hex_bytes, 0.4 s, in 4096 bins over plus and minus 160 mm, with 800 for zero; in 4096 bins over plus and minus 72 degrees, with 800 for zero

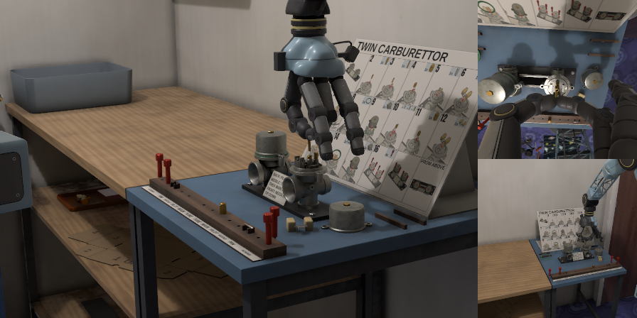R 114 298 1347, 0 100 0, 46 0 -89, 0, tips 0 -13 158, 30 100 173, 0 8 160, -30 100 174. Base. Camera 1232, -1 24 97, 100 3 0

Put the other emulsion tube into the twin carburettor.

80C80A84680E7FF800FFF800800800800800800800800800800800800800800800
